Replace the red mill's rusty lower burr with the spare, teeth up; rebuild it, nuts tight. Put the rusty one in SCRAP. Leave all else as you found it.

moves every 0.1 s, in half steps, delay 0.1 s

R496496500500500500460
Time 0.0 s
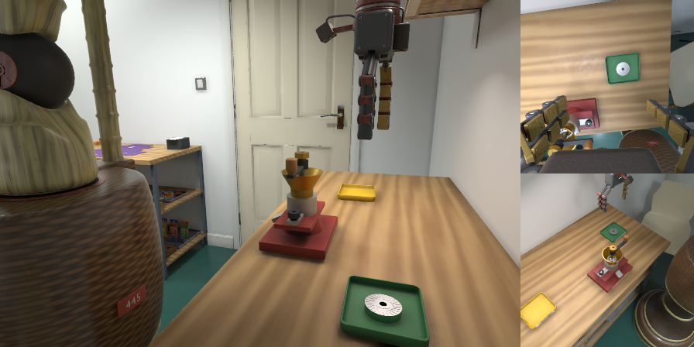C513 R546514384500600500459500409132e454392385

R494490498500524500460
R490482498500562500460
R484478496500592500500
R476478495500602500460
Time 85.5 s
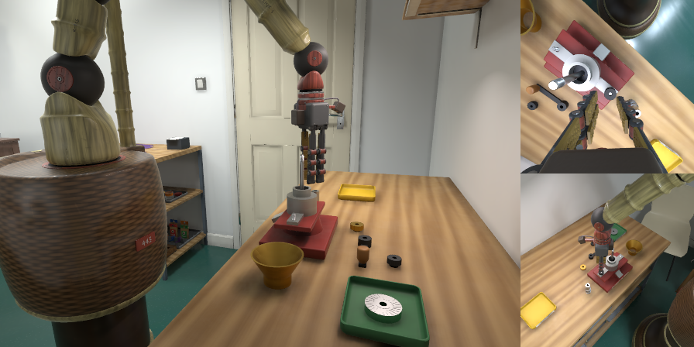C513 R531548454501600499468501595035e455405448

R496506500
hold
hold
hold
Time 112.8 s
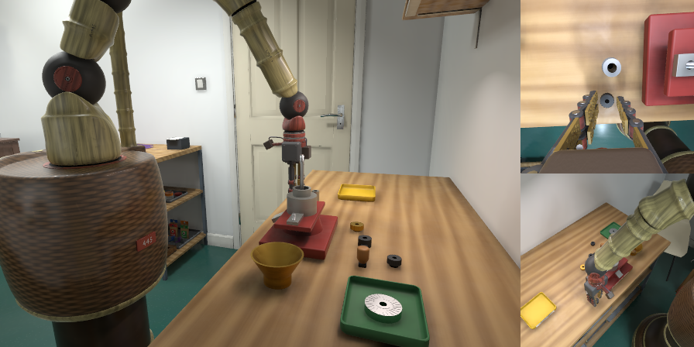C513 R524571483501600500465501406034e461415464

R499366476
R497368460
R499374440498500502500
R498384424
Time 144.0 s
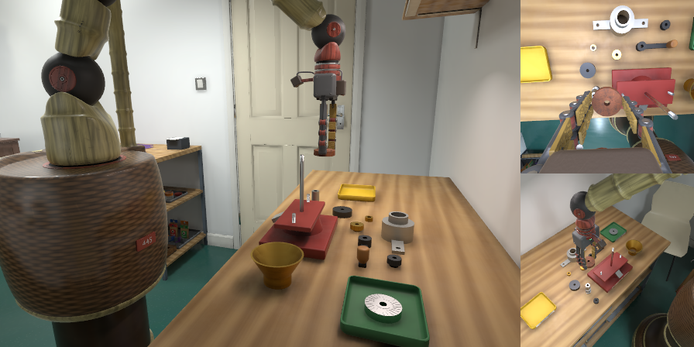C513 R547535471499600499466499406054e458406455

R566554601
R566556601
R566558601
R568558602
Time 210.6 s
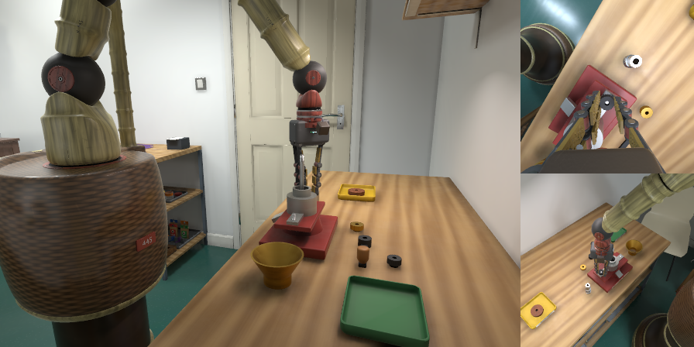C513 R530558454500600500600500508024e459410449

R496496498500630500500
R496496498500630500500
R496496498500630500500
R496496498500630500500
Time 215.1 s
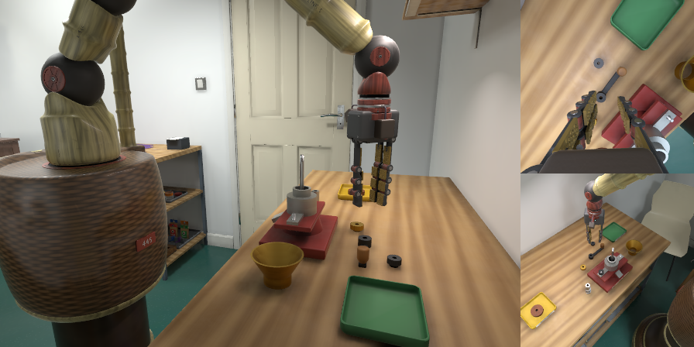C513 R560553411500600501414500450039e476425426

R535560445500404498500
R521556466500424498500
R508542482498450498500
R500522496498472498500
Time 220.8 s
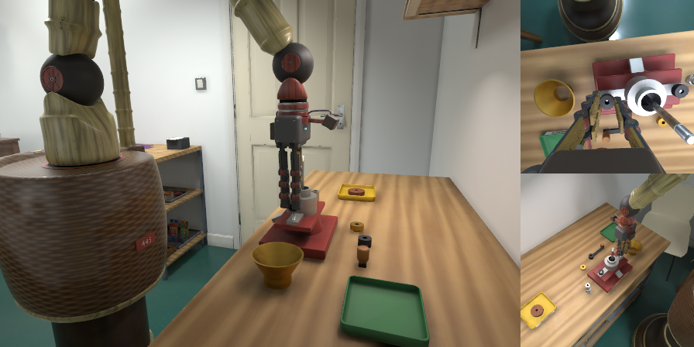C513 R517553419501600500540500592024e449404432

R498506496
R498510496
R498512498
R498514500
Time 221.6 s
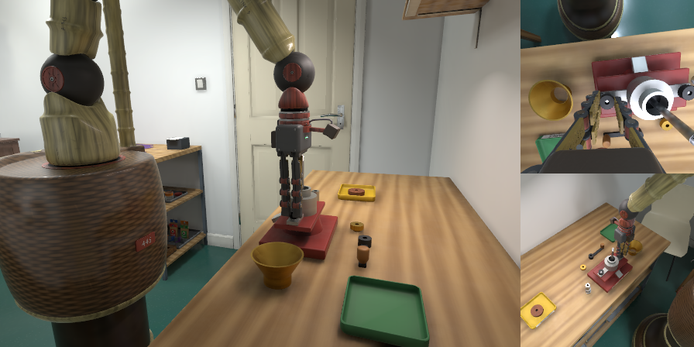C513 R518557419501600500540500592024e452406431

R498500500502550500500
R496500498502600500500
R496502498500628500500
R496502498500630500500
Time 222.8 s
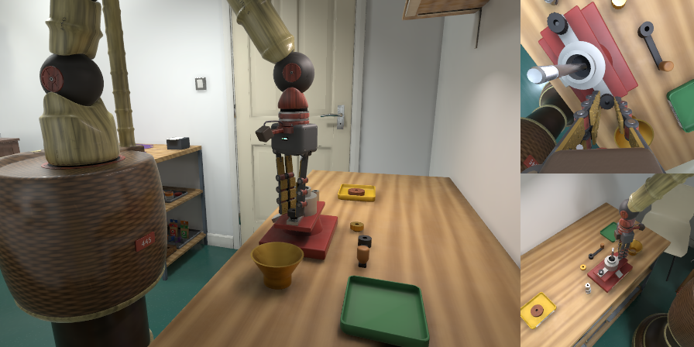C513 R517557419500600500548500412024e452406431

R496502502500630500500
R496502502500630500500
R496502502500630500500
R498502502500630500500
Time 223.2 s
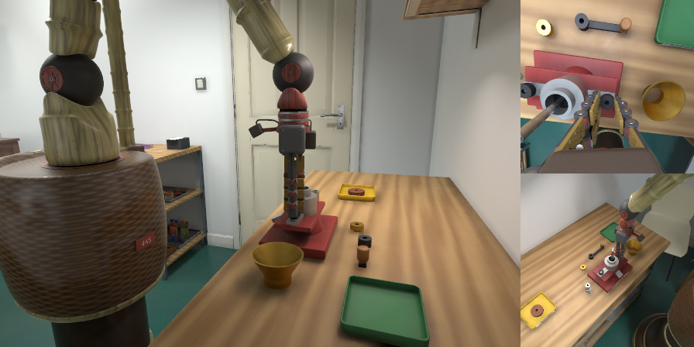C513 R517557419500600500452500412024e452406431

R498502502500630500500
R498502502500630500500
R498502502500630500500
R498502500500630500500
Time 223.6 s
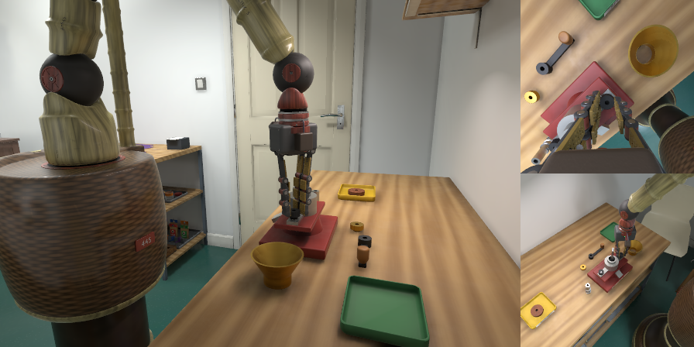C513 R517557419500600500404500472024e452406431

R498502500500630500500
R498502500500630500500
R498502500500630500500
R498502500500630500500
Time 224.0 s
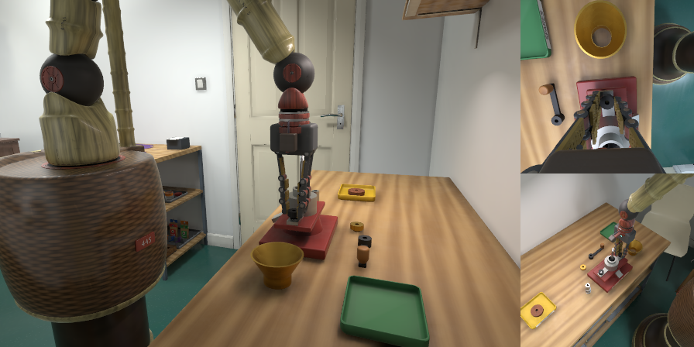C513 R517557419500600500425500566024e452406431

R498502500500630500500
R498502500500622500500
R498502500500580500500
R498502500500534500500
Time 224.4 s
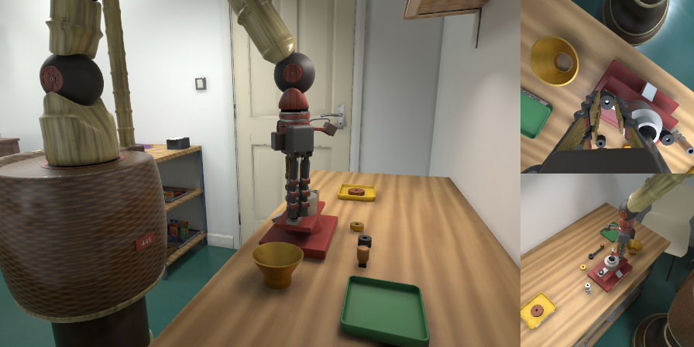C513 R518557419500600500493500600024e453406431

hold
hold
R496500500500500500510
R494500500500492500500
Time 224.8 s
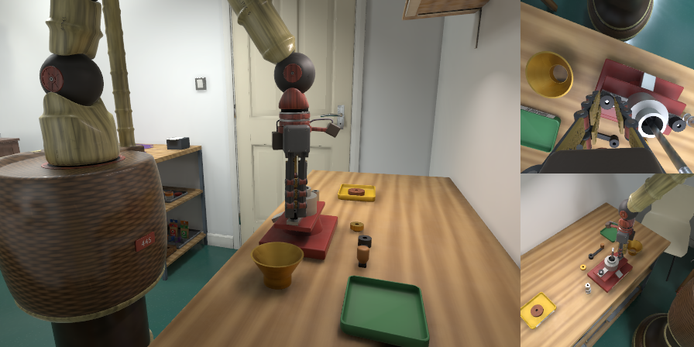C513 R518557419500600500496500600024e453406431

R494500500500452500500
R494500500500406500500
R498496498500378498500
R498494498500372500500
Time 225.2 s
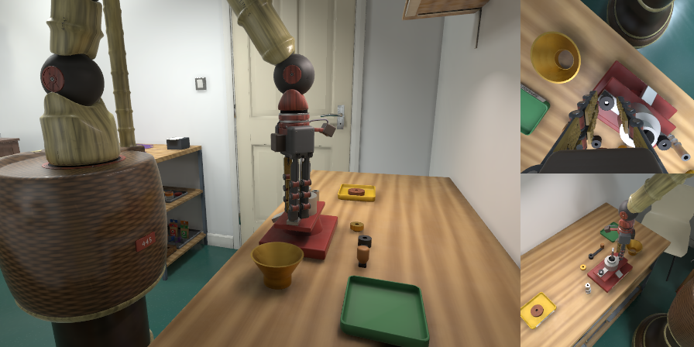C513 R517558419500600500445500584035e452406431

R496496498500370500500
R498496500500372500500
R496498500502372500500
R498496498500372500500
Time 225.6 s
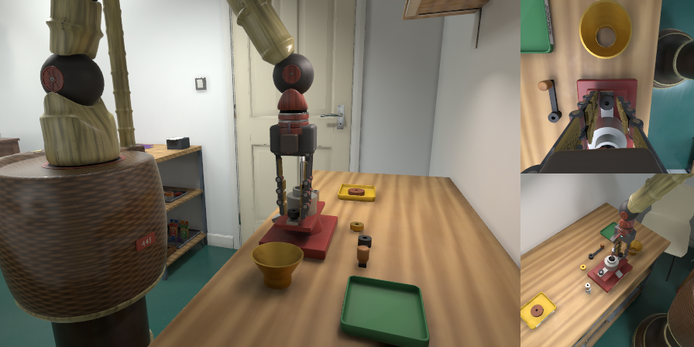C513 R517558419500600500400501509035e452406431

R498496498500372500500
R498496500500372500500
R496496500500372500500
R496498498500370500500
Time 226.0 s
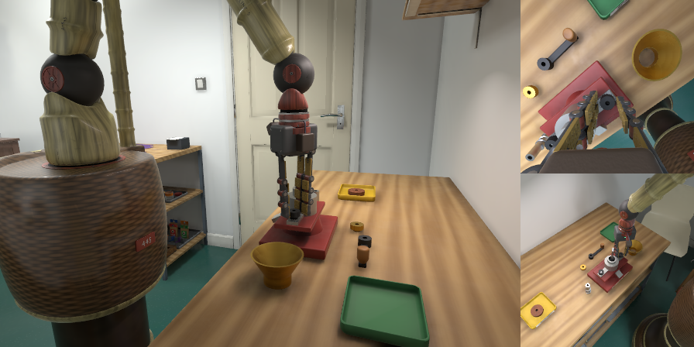C513 R517558419500600500431500428035e452406431

R498498498500370500500
R498498500500372500500
R498496500500372500500
R496496500500372500500
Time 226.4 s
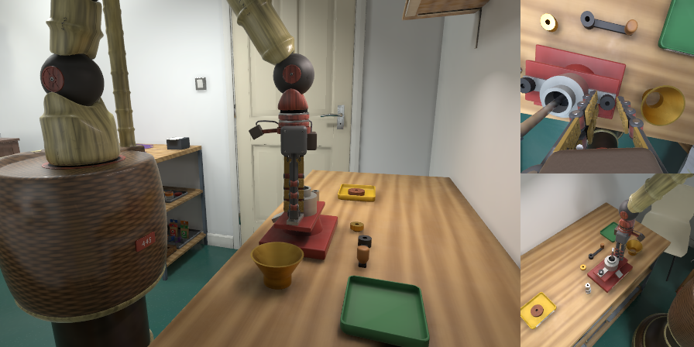C513 R517558419500600500513500401035e452406431

R498496498500372500500
R498496498500372500500
R498496498500372500500
R496498500500380500480
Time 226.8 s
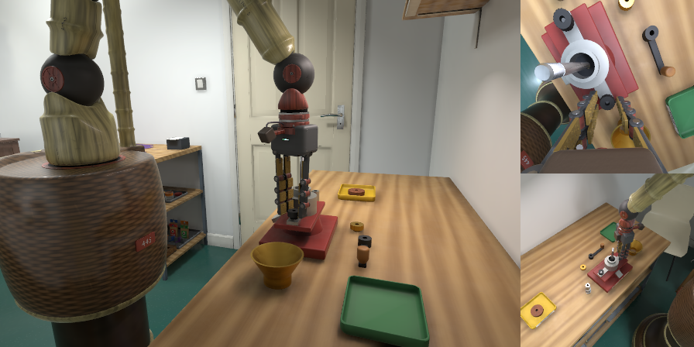C513 R517557419500600500586500448035e452406431

R496498500500422500500
R498498500500468500500
hold
hold
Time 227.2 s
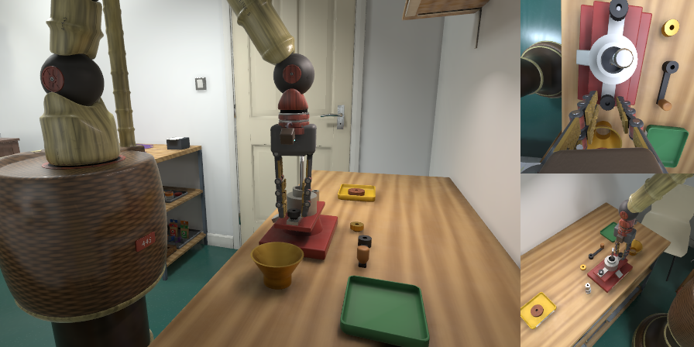C513 R517558419500600500598500481031e453406431

hold
hold
hold
hold
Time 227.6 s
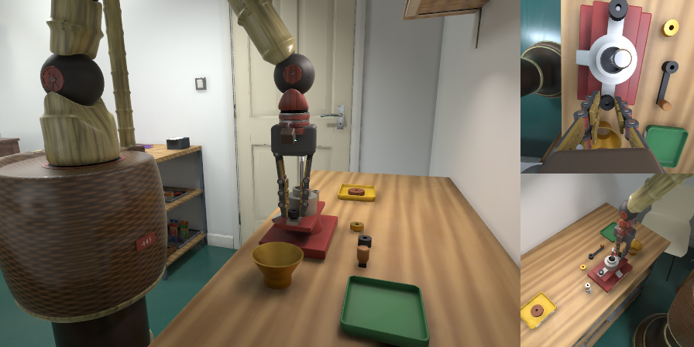C513 R517558419500600500598500481025e453406431

hold
R496496500502508500500
R496496500500548500500
R496496500500596500500
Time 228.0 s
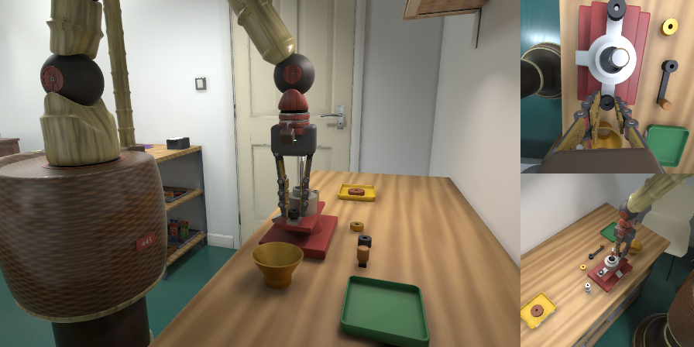C513 R517558419500600500595500469024e453406431

R496496500500622500500
R496496500500628500500
R496496500500628500500
R496496500500630500500
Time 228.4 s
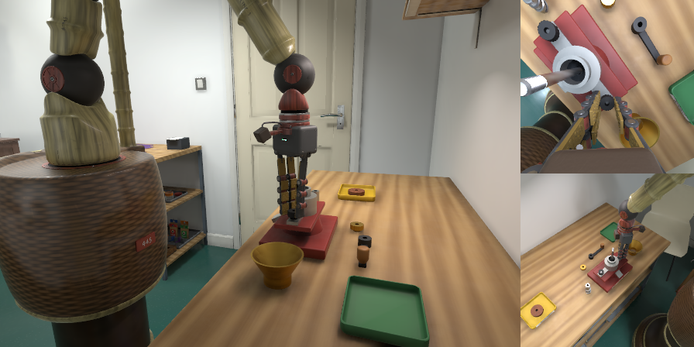C513 R517558419500600500538500407024e453406431

R496496500500630500500
R496496500500628500500
R496496500500628500500
R496496500500628500500
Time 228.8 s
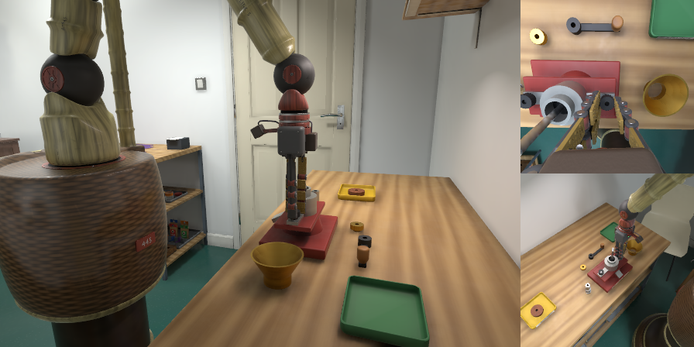C513 R517558419500600500451500413024e452406431

R496496500500628500500
R496496502500628500500
R498496502500630500500
R498496502500630500500
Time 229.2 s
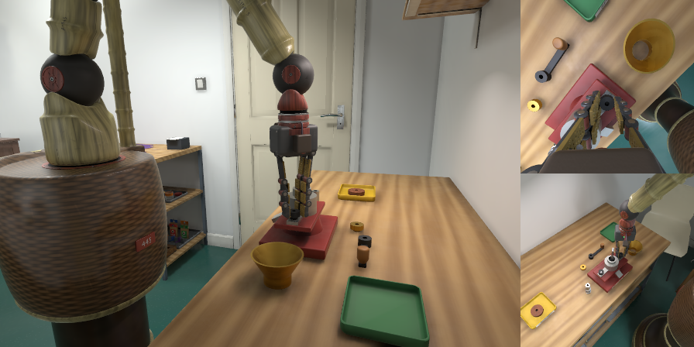C513 R517558419501600500401501484024e452406431

R498496500500628500500
R498496500500628500500
R498496500500628500500
R498496500500628500500
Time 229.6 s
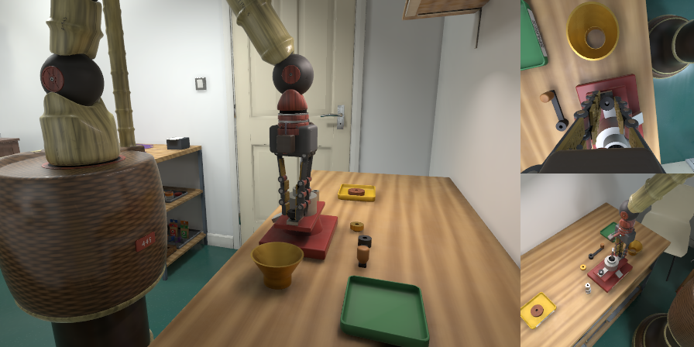C513 R517558419501600500426501567024e452406431

R498496500500628500500
R498496500500622500510
R498496500500580500500
hold
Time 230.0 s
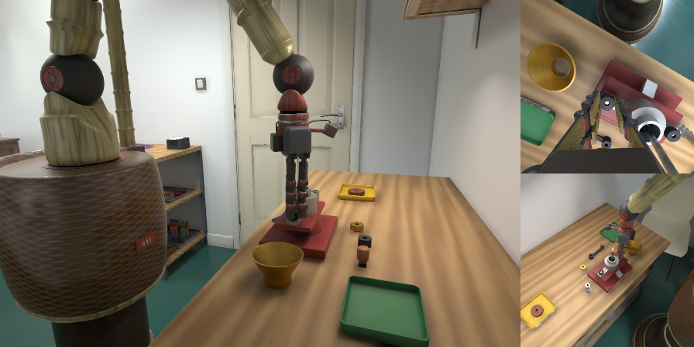C513 R517558419500600500496500600027e453406431

R498496500500506500500
hold
hold
R496496498500490500500
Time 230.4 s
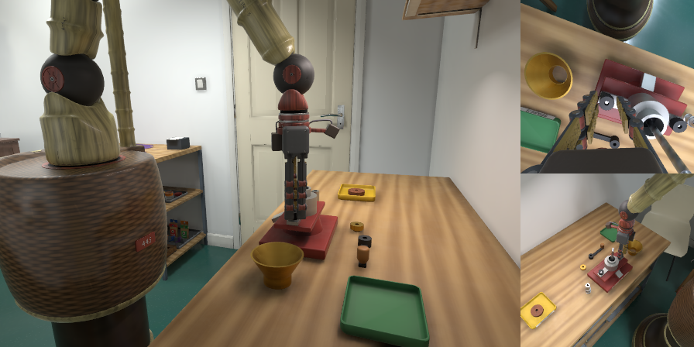C513 R517558419500600500497500600034e453406431

R496496498500450500500
R498496498500404500500
R498498500502378500500
R498498500502372500500
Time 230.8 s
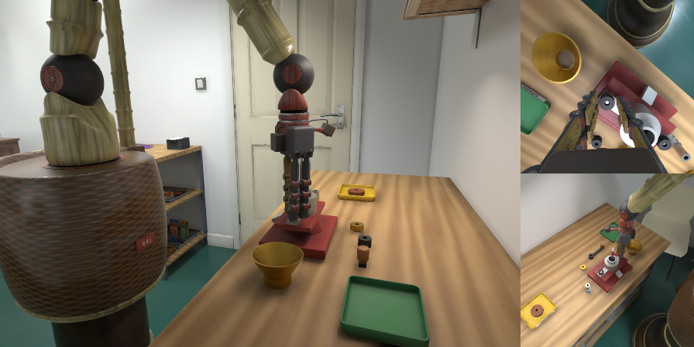C513 R517558419500600500445500583034e453406431

R496498498500372500500
R496496498500372498500
R496496500500372500500
R498496500500372500500
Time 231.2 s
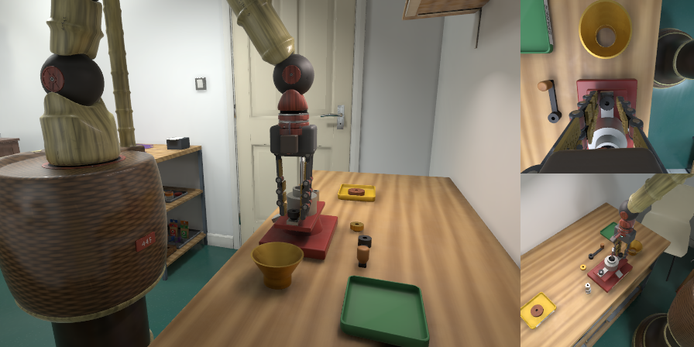C513 R517558419500600500400500498034e452406431

R498496500500370500500
R498496498500370500500
R498496498500372500500
R498498498500372500500
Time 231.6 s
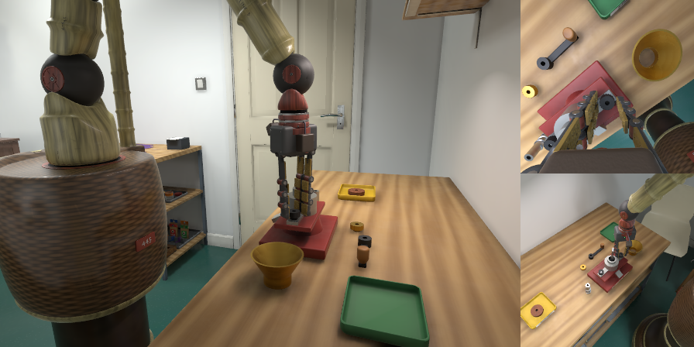C513 R517558419500600500431500428034e453406431

R496498500502372500500
R496498500500372500500
R498496500500372500500
R498496500500372500500
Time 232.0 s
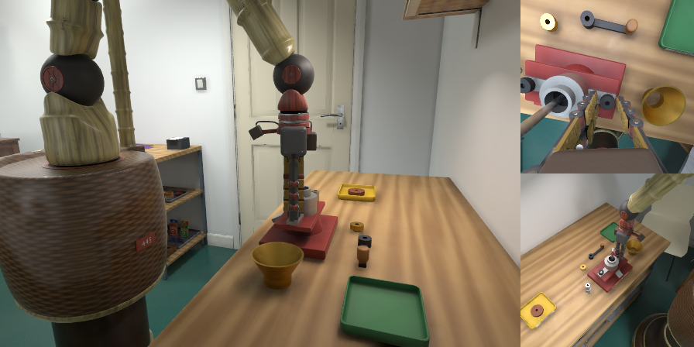C513 R517558419500600500513500401034e453406431

R498496498500372500500
R496498498500372500500
R496496498500372500500
R498496500500380500480
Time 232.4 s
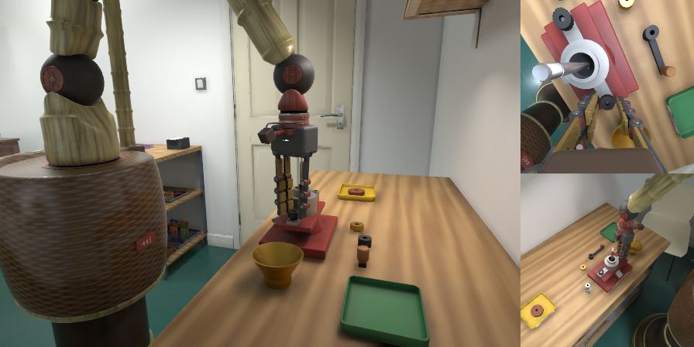C513 R517558419500600500586500448034e453406431

R498496500500420498500
Re500512498
hold
R498496498500500500500
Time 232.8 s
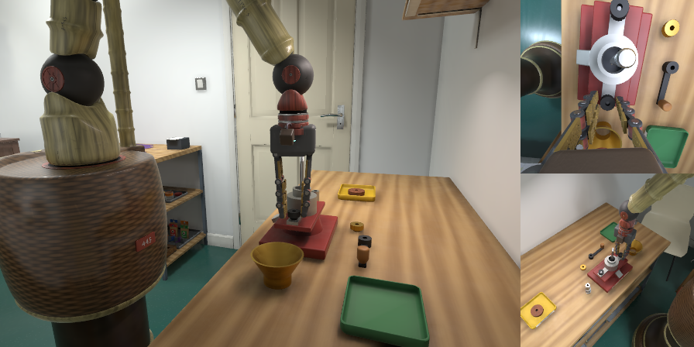C513 R517558419501600500598499481027e452407431

hold
hold
hold
hold
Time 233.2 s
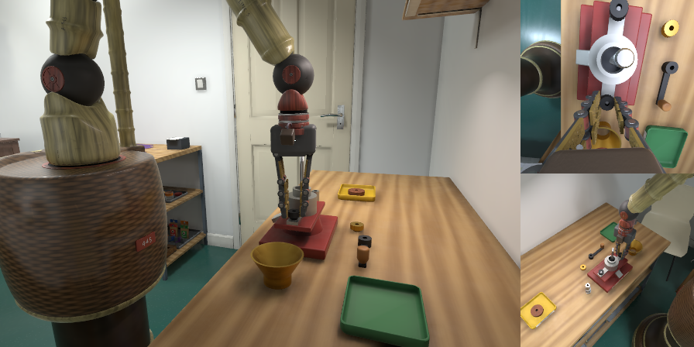C513 R517558419501600500598499481025e452407431

hold
R496496500500550500500
R496496500500600500500
R496496500502628500500
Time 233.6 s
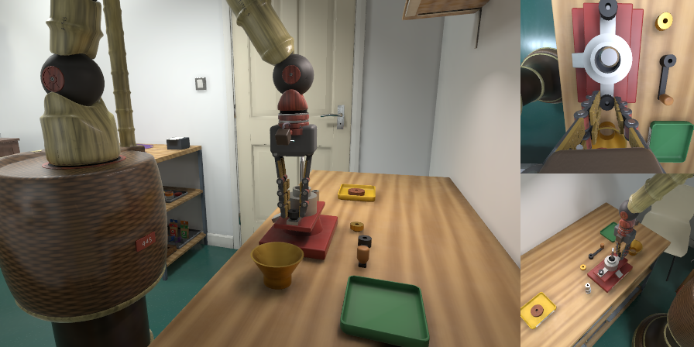C513 R517558419501600500587499451024e452407431

R496496500502630500500
R496496500500630500500
R496496500500630502500
R496496500502630500500
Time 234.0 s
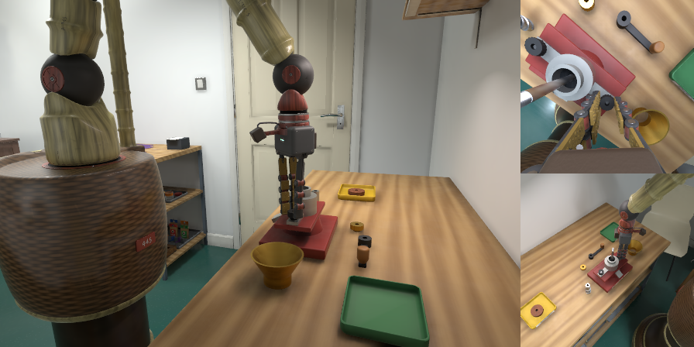C513 R517558419501600500517500401024e452407431

R496496500502630500500
R496496500502630500500
R496496500502630500500
R496496500502630500500
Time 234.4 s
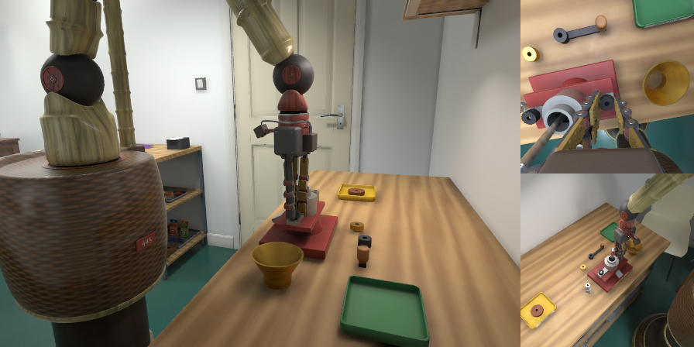C513 R517558419501600500433500425024e452407431

R496496500502630500500
R498496500502630500500
R498496500500630500500
R498496500500630500500
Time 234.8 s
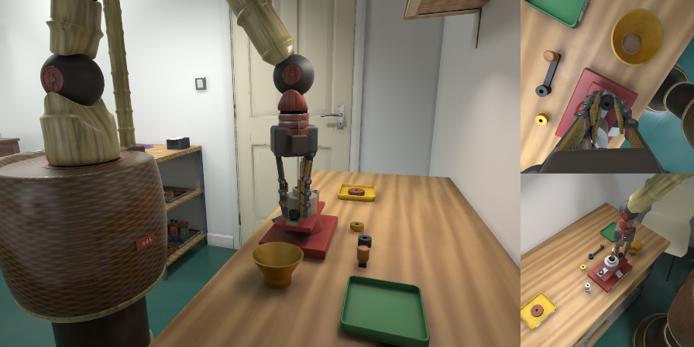C513 R517558419500600500400500506024e452407431

R498496500500628500500
R498496500500628500500
R498496500500628500500
R498496500500628500500
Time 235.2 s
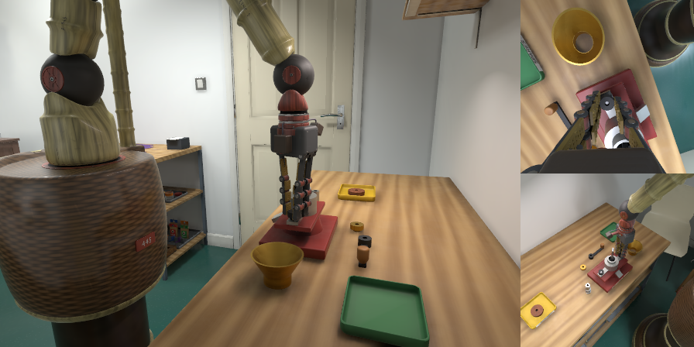C513 R517558419500600500442500582024e452407431

R498496500500620500510
R498496500500580500500
hold
hold
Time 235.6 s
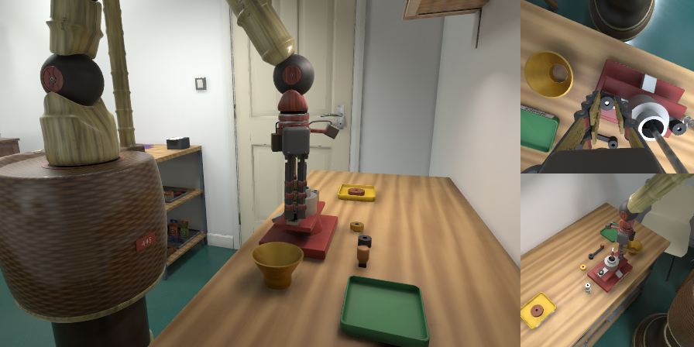C513 R517558419500600500496500600030e452407431

R496496500500500500500
hold
R498498498500492500500
R498498498500450500500
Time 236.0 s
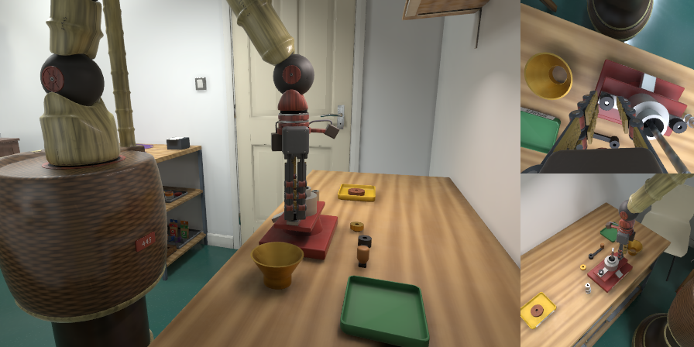C513 R517558419500600500495500600034e453407431

R498498498500404500500
R496496500500378500500
R496496500502372500500
R498496500502372500500
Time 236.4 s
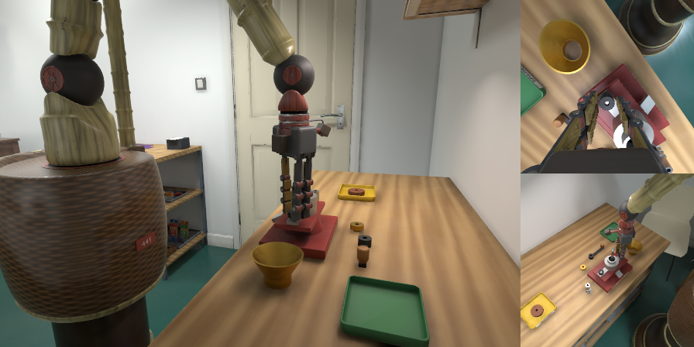C513 R517558419500600500420500561034e453407431

R498496498500372498500
R498496498500372498500
R496496500500372500500
R498498500500372500500
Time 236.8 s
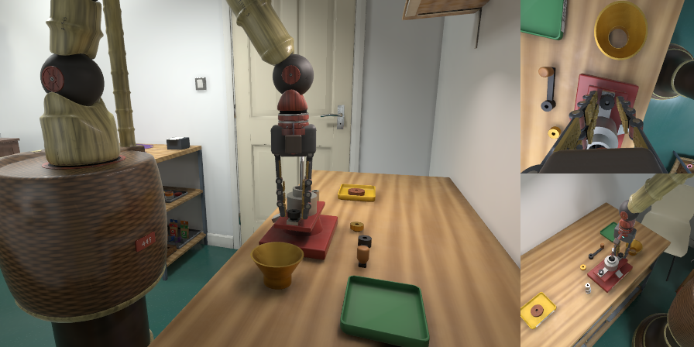C513 R517558419501600500401501487034e452407431

R498498498500372500500
R498498498500372500500
R498496498500372500500
R496496500500372500500
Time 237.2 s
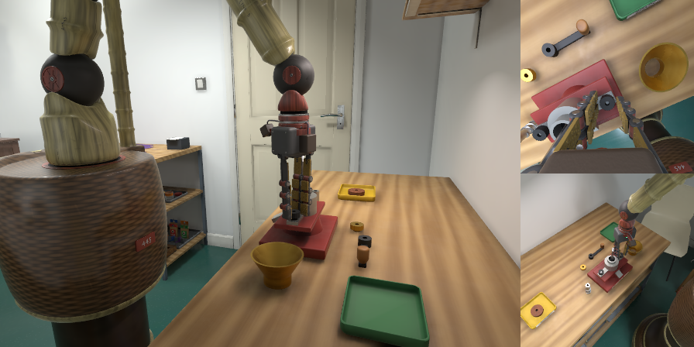C513 R517558419500600500458500409034e453407431

R496496500500372500500
R496496500500372500500
R498496498500372500500
R498498498500372500500
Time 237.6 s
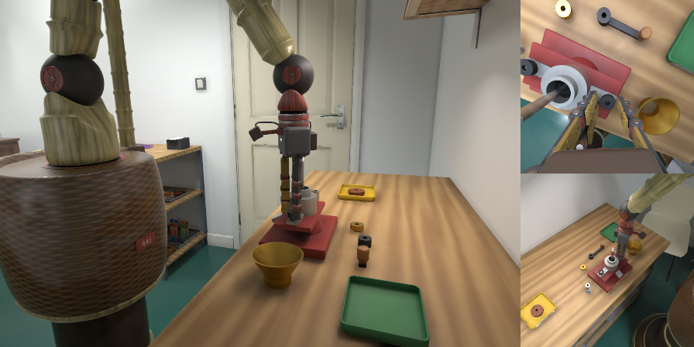C513 R517558419500600500534500406034e452407431

R498498500500372500500
R498496500500374500500
R498496500500374500500
R498496498500372500500
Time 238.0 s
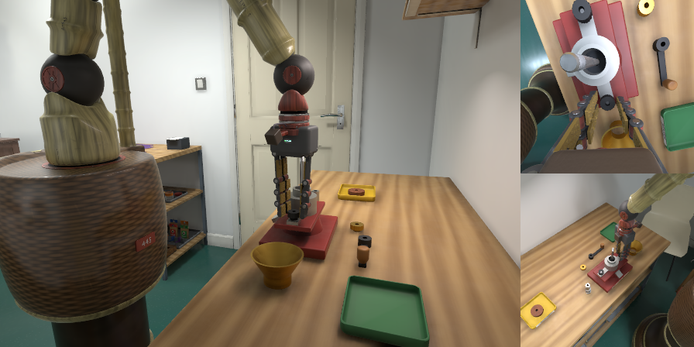C513 R517558419500600500597500478034e453407431

R498498500502372500500
R498496500502372498500
R496496500500380498480
R496496498500422498500
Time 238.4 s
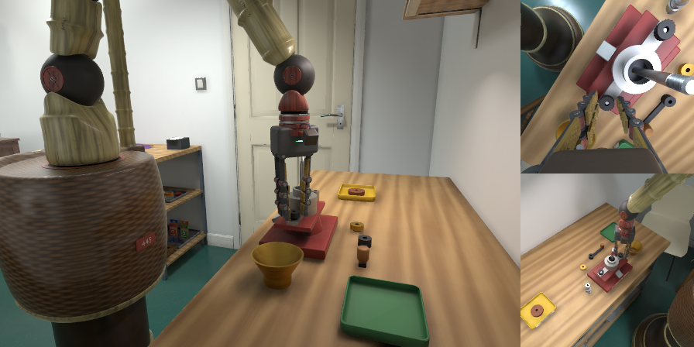C513 R517558419501600500586499552034e452407431

R496498498500468500500
R498498498500494500500
hold
R498496500
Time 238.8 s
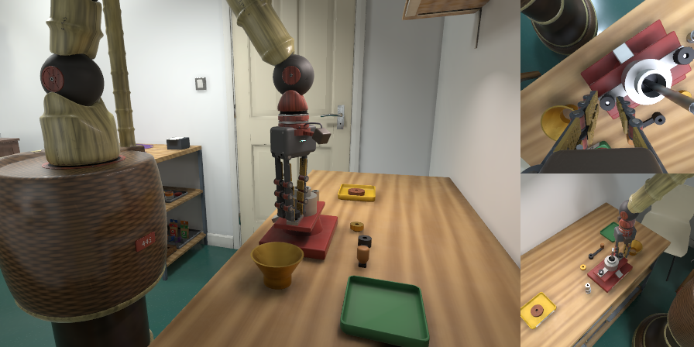C513 R517558419501600500577500564025e453407431

hold
hold
hold
hold
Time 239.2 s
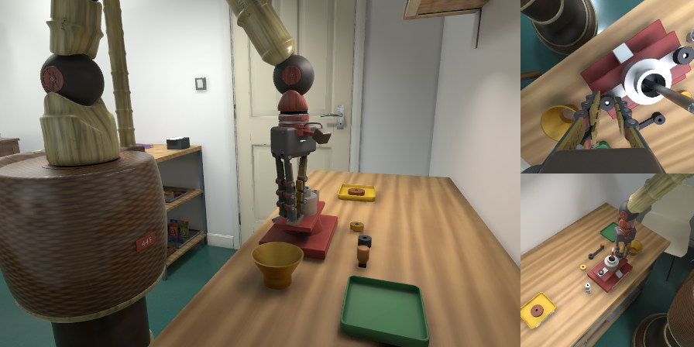C513 R517558419501600500577500564024e453407431

hold
hold
R496496500500550500500
R496496500500600500500
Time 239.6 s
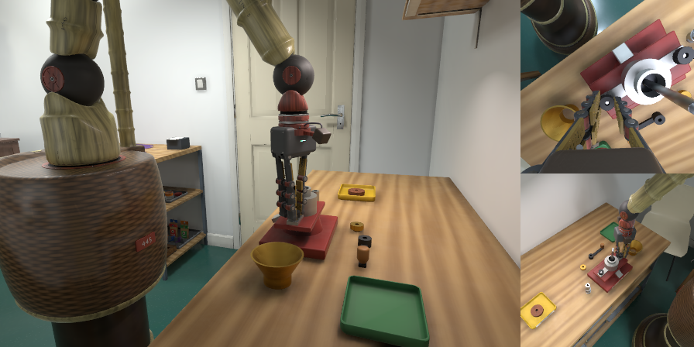C513 R517558419501600500584500555024e453407431

R496496500500626500500
R496496500500628500500
R496496500500628500500
R496496500500628500500
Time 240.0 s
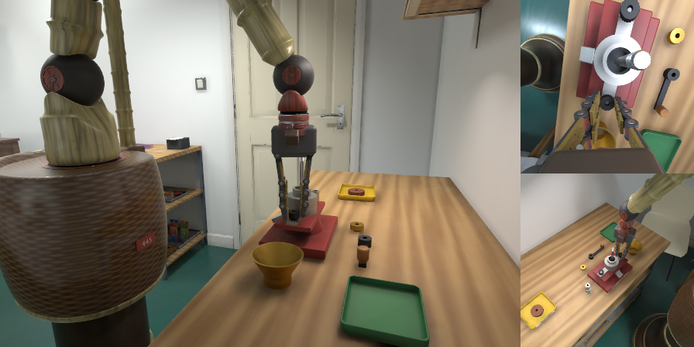C513 R517558419501600500591499460024e452407431

R496496500500628500500
R496496500500628500500
R496496500500628500500
R496496500500628500500
